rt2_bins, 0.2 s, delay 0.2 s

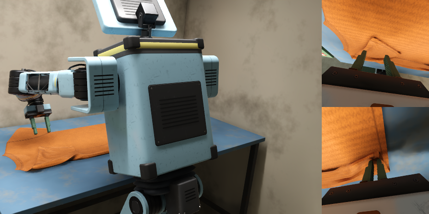R 376 -246 826, -23 1 -97, -1 -100 -1, 11. L 498 239 885, -57 1 -82, -1 -100 -1, 50. Base. Camera -905 753 1437, 73 -63 -27, -64 -77 8

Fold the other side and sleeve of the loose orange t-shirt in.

0 137 126 134 128 125 128 230 128 128 128 128 128 128 139 128 128 128
